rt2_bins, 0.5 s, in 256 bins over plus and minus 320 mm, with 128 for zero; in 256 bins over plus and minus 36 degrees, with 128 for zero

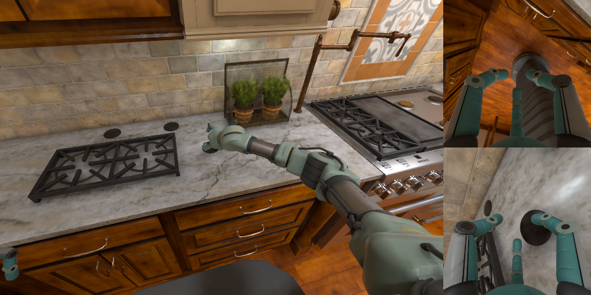R 755 -136 61, 80 19 -57, -56 -13 -82, 56, tips 0 -36 147, 31 18 147, -31 18 147. L 297 386 139, 1 0 -100, 86 -50 0, 36, tips 0 26 147, 22 -13 146, -22 -13 146. Base. Head -14 41. Camera 106 -20 586, 73 -19 -66, -25 -97 0

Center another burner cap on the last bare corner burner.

0 144 133 115 128 128 128 155 128 128 128 128 128 128 128 128 128 128 128 128 128 128 128 191 128 128 128 128 128 128 128 128 128 128 128 128 128 128
